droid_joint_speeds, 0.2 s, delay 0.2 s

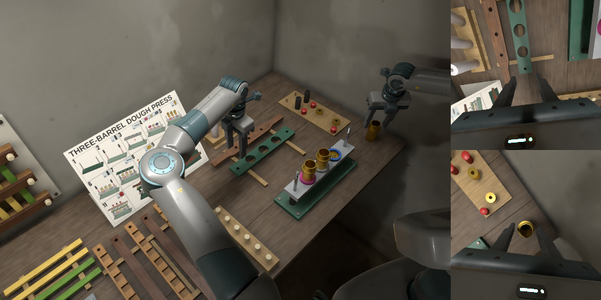R joints 114 49 -123 89 -84 70 56, 696 -407 82, 19 -7 -98, -33 -94 0, 60. L joints 104 25 -99 77 -77 90 -13, 701 143 138, 0 0 -100, -90 -43 0, 53. Torso joints 583. Base. Camera -39 345 997, 65 -14 -75, -28 -96 -6

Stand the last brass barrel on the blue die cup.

[0.09, 0.02, 0.03, 0.02, 0.05, 0.10, -0.01, 0.79, 0.00, 0.00, 0.00, 0.01, 0.00, 0.00, 0.00, 0.58, 0.000, 0.000, 0.000, 0.00]
